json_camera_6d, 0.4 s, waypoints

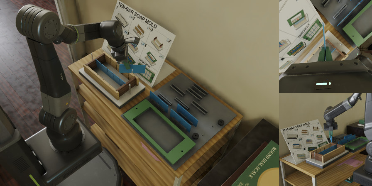R -56 -130 1319, 27 61 74, 1 77 -64, 2. Base. Camera 1824, 0 -63 -78
{"arm": {"position": [-0.056, -0.130, 1.319], "rotation": [0.962, -0.182, -0.203, 0.011, 0.770, -0.639], "gripper": 0.002}, "base": [0.000, 0.000, 0.000]}

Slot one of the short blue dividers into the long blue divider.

{"arm": {"position": [-0.152, -0.167, 1.342], "rotation": [0.855, -0.515, 0.052, 0.450, 0.690, -0.567], "gripper": 0.000}, "base": [0.000, 0.000, 0.000]}
